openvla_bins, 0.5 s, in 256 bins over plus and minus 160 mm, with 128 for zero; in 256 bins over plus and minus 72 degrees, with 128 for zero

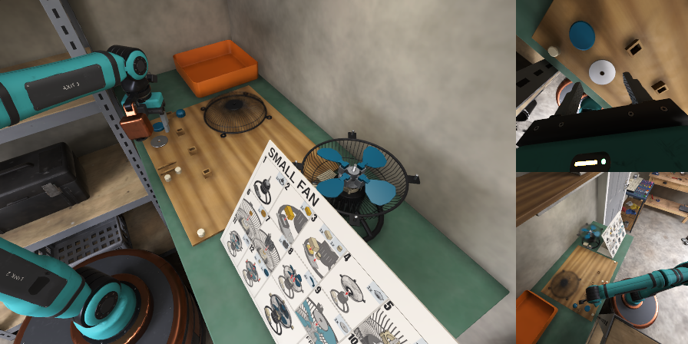R -339 -142 915, 5 67 74, 100 -6 -1, 73. Base. Camera 637, -5 -67 -74

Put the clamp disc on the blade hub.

129 140 141 128 128 128 170 128 128 128
